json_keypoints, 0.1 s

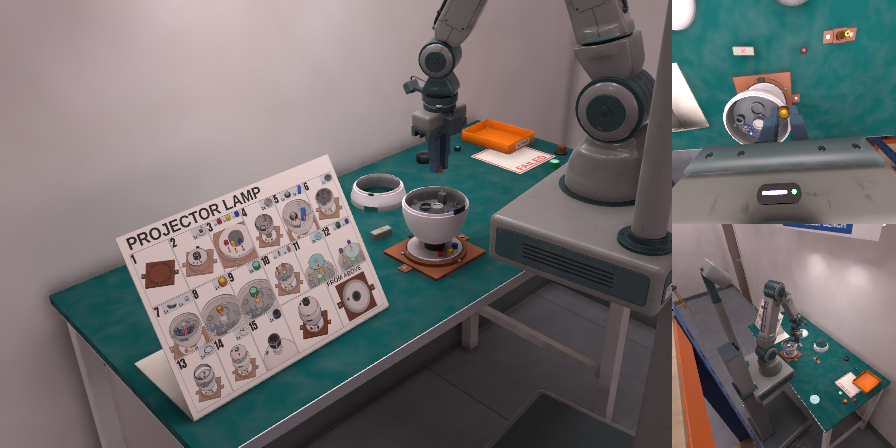R 374 81 171, 0 0 -100, -13 -99 0, 15. Base. Camera -411 1208 790, 61 -63 -48, -74 -67 -5
{"arm": {"points": [374.4, 81.3, 291.2, 376.5, 98.5, 171.2, 371.9, 63.6, 171.2]}, "base": [0.0, 0.0, 0.000]}

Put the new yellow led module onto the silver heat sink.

{"arm": {"points": [344.1, 128.2, 294.1, 344.1, 137.9, 174.1, 341.6, 118.1, 174.2]}}
